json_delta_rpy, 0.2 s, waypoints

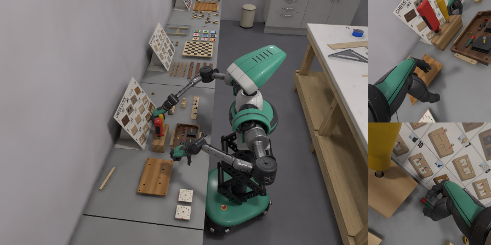R 587 -107 885, 1 -1 -100, 100 10 1, 26, tips 15 26 124, 24 67 125, 6 67 125, -10 40 66, -21 39 59. L 391 296 993, 0 0 -100, -91 42 0, 75, tips 15 -1 124, 24 -92 126, 6 -92 125, -10 -41 66, -21 -39 60. Base. Camera 305 1241 2155, 6 -73 -68, -100 -8 1

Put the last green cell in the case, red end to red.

{"right": {"position": {"x": -0.4, "y": 0.4, "z": -1.8}, "rotation": {"roll": 0.0, "pitch": 0.0, "yaw": -0.5}, "grip": 0.17, "thumb": {"thumb_x": 0.2, "thumb_y": 4.1, "thumb_z": 0.0}, "index": {"index_x": 0.0, "index_y": -4.9, "index_z": 0.0}, "middle": {"middle_x": 0.0, "middle_y": -4.8, "middle_z": 0.0}, "ring": {"ring_x": -0.1, "ring_y": -0.5, "ring_z": -0.6}, "little": {"little_x": 0.2, "little_y": 0.0, "little_z": 0.1}}, "left": {"position": {"x": 0.2, "y": 0.1, "z": -0.2}, "rotation": {"roll": 0.0, "pitch": 0.0, "yaw": -0.1}, "grip": 0.78, "thumb": {"thumb_x": 0.1, "thumb_y": -0.1, "thumb_z": 0.0}, "index": {"index_x": -0.1, "index_y": -0.3, "index_z": -0.1}, "middle": {"middle_x": 0.0, "middle_y": -0.4, "middle_z": 0.0}, "ring": {"ring_x": 0.0, "ring_y": 0.0, "ring_z": 0.1}, "little": {"little_x": 0.1, "little_y": -0.1, "little_z": 0.2}}, "base": {"forward": -0.1, "left": 0.0, "turn_left": 0.0}}
